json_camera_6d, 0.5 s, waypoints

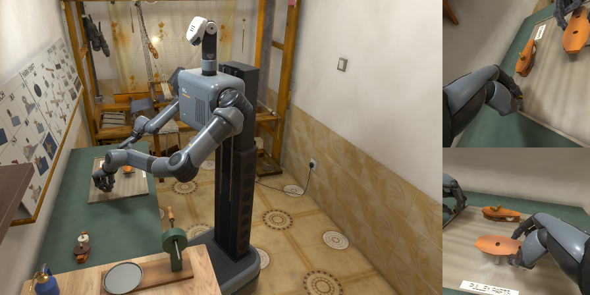R -501 74 1579, 10 99 -2, -99 10 -9, 20, tips 15 17 123, 25 64 125, 6 44 69, -13 40 61. L -524 186 1373, -2 89 46, 90 22 -38, 6, tips 17 -33 123, 24 -53 124, 6 -58 126, -13 -40 61. Base. Camera 872, 2 -88 -47
{"right": {"position": [-0.501, 0.074, 1.579], "rotation": [0.085, -0.033, -0.996, -0.991, 0.101, -0.088], "gripper": 0.020, "thumb": [0.015, 0.017, 0.123], "index": [0.025, 0.064, 0.125], "middle": [0.006, 0.044, 0.069], "ring": [-0.013, 0.040, 0.061]}, "left": {"position": [-0.524, 0.186, 1.373], "rotation": [0.436, -0.408, 0.802, 0.900, 0.216, -0.379], "gripper": 0.006, "thumb": [0.017, -0.033, 0.123], "index": [0.024, -0.053, 0.124], "middle": [0.006, -0.058, 0.126], "ring": [-0.013, -0.040, 0.061]}, "base": [0.000, 0.000, 0.000]}

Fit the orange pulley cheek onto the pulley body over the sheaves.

{"right": {"position": [-0.511, 0.099, 1.467], "rotation": [0.093, -0.033, -0.995, -0.990, 0.106, -0.095], "gripper": 0.006, "thumb": [0.019, 0.037, 0.119], "index": [0.023, 0.044, 0.118], "middle": [0.006, 0.044, 0.065], "ring": [-0.013, 0.041, 0.058]}, "left": {"position": [-0.503, 0.189, 1.261], "rotation": [0.536, -0.383, 0.752, 0.844, 0.263, -0.467], "gripper": 0.000, "thumb": [0.018, -0.051, 0.117], "index": [0.024, -0.047, 0.121], "middle": [0.006, -0.044, 0.118], "ring": [-0.013, -0.041, 0.057]}, "base": [0.000, 0.000, 0.000]}
